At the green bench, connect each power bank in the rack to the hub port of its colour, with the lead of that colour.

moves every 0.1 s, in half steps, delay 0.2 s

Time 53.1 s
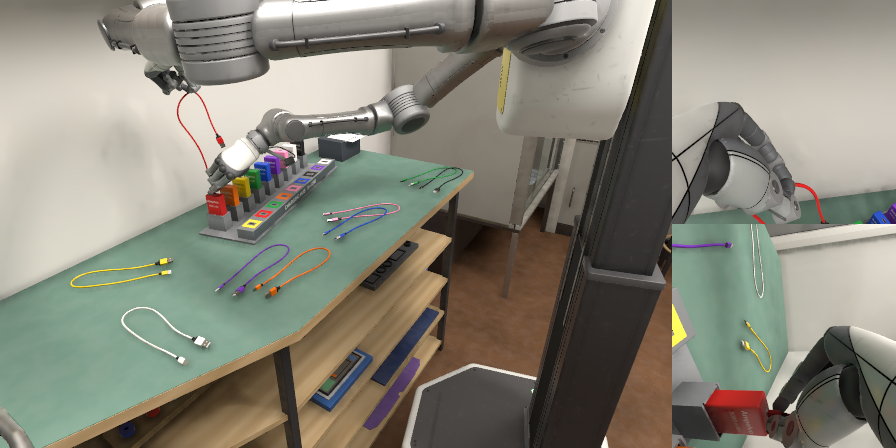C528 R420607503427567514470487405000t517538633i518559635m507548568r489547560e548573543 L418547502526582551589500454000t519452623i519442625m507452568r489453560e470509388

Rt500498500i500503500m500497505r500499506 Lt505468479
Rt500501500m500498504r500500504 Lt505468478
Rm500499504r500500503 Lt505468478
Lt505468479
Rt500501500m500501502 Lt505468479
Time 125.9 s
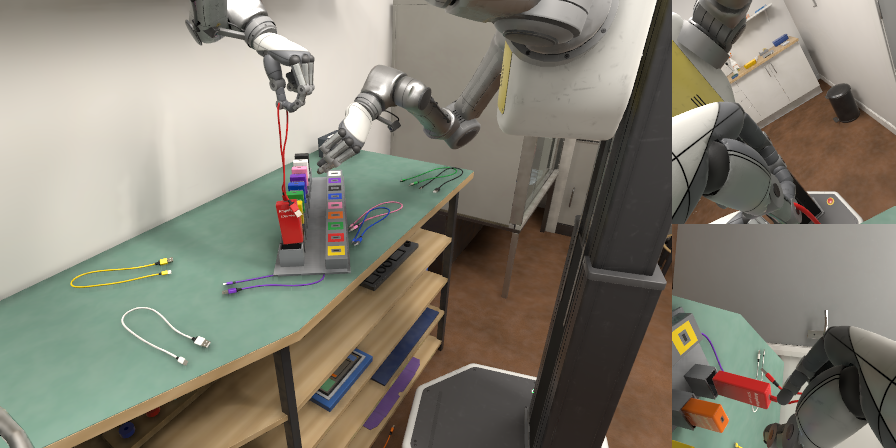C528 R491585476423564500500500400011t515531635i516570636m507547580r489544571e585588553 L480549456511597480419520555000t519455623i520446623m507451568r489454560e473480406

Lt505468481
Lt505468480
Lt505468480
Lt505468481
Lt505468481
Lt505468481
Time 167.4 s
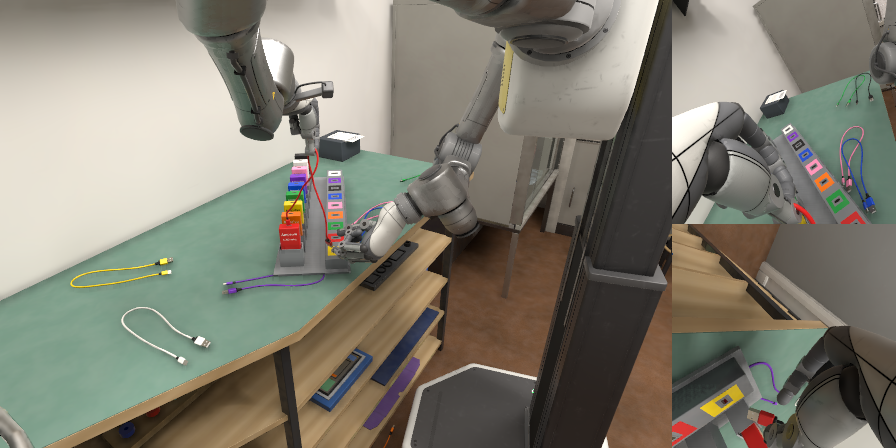C528 R499616447418525551470557424011t515531635i516570636m507547580r489544571e577598518 L488570459513597519489520403000t519455623i520446623m507451568r489454560e483484351

R486500510 Lt505468481
R489498508 Lt505468481
R495498505 Lt505468481
Lt505468481
Lt505468481
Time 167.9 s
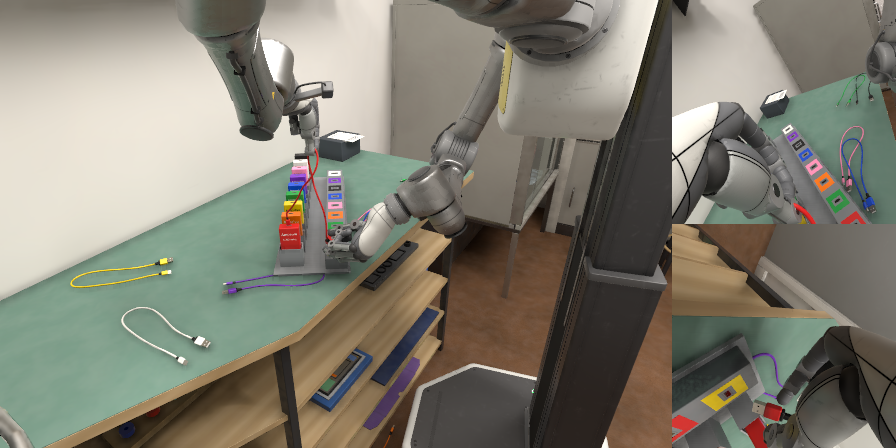C528 R494617449418525551469556423011t515531635i516570636m507547580r489544571e575597519 L488570459513597519489520403000t519455623i520446623m507451568r489454560e483484351

Lt505468481
Lt505468481
Lt505468481
Lt505468481
Lt505468481
Lt505468481
Lt505468481
Lt505468481
Lt505468481
Lt505468481
Lt505468481
Lt505468481
Lt505468481
Lt505468481
Lt505468481
Lt505468481
Lt505468481
Lt505468481
Lt505468481
Lt505468481
Lt505468481
Lt505468481
Lt505468481
Lt505468481
Lt505468481
R502500500501504504500 Lt505468481
R502502498501510508500 Lt505468481
R502500498501512508500 Lt505468481
R502498500501506506500 Lt505468481
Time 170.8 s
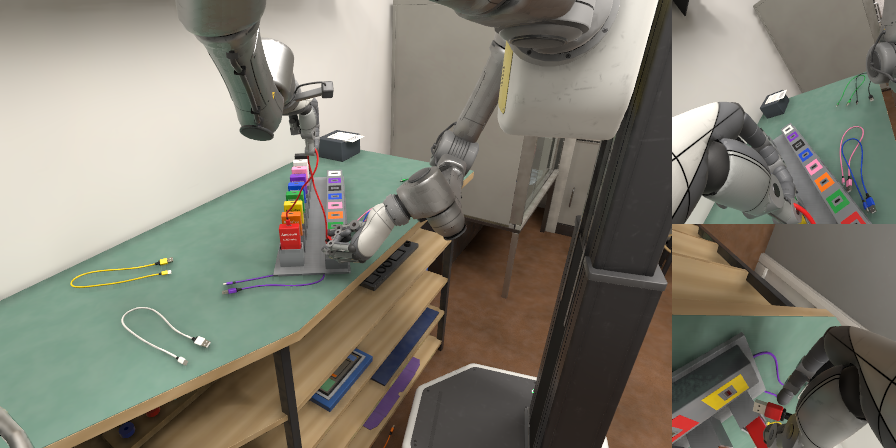C528 R494618450419523553466556424011t515531635i516570636m507547580r489544571e575597519 L488570459513597519489520403000t519455623i520446623m507451568r489454560e483484351

R502498502 Lt505468481
Lt505468481
Rt501505500i500496500 Lt505468481
Rt501506500i500494500 Lt505468481
Rt501506500i501494500 Lt505468481
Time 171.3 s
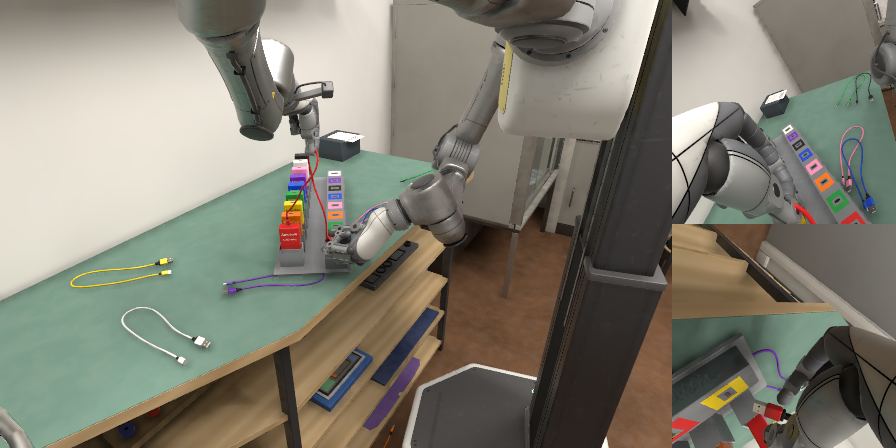C528 R494618449420520556462555426011t515531635i516570636m507547580r489544571e576598516 L488570459513597519489520403000t519455623i520446623m507451568r489454560e483484351

Rt501506500i501494500 Lt505468481
Rt501505500i501494500 Lt505468481
Rt501505500i501494500 Lt505468481
Rt500502499i500497499 Lt505468481
Rt501516494i502485494m500500498r500500499 Lt505468481
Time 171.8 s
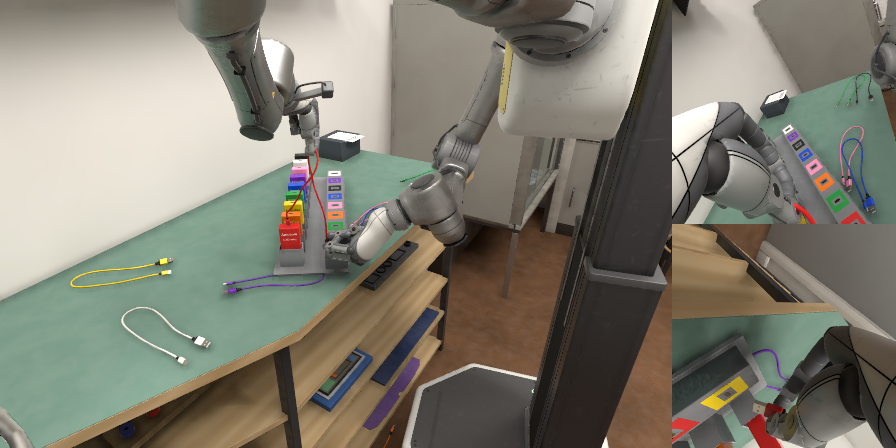C528 R494618449420520556462555426000t517540635i517561636m507547580r489544571e576598516 L488570459513597519489520403000t519455623i520446623m507451568r489454560e483484351

Rt503530486i505472486m500500496r500500497 Lt505468481
Rt505539480i508464479 Lt505468481
R503498504498500498500t505537480m500500497r500500497 L502500502t505468481
R503498508493498497500t505537481m500500497r500500497 L503502504t505468481
R504498513489496496500t505537481i508464479m500500497r500500497 L501506508t505468481
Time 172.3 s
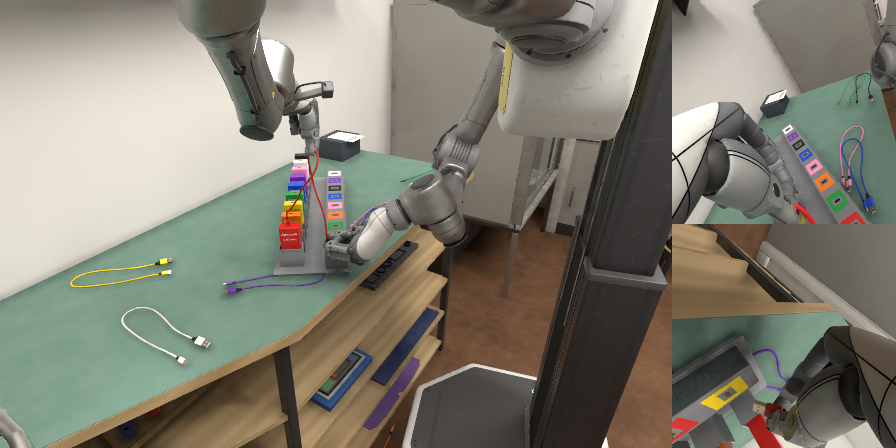C528 R494618449420521556462555426000t517542634i518559635m507547577r489544568e576598516 L488570459513597519489520403000t519455623i520446623m507451568r489454560e483484351

R506496521485492492500t505536481m500500497r500500497 L502510512t505468481
R505498532478490489500t505536481m500500497r500501497 L500512514t505468481
R506498536473488486500t505536481m500500497r500501497 L501516516t505468481
R506496537471486484500t505536481m500500497r500501497 L501518518t505468481
R506496539471486486500t504536481m500500497r500501498 L499518518t505468481
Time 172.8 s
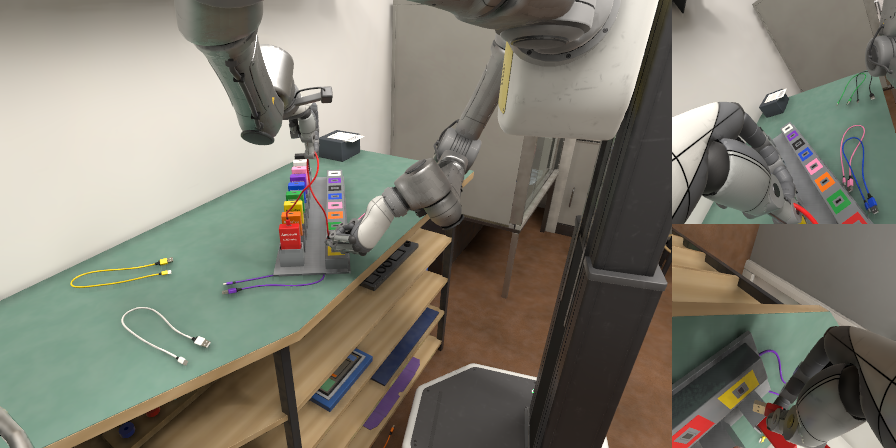C528 R495618454419532549469548418000t517542634i517559635m507547572r489544564e578597525 L488572461513597519489520403000t519455623i520446623m507451568r489454560e482486353

R506496539471486486500t504536481m500501497 L501516516t505468481
R506496539471486486500t504536481r500502499 L500514514t505468481
R504498540471486484500t504536481 L500510512t505468481
R504498540471486484500t504536481 L501508508t505468481
R506498537471486486500t504536481 L503504506t505468481
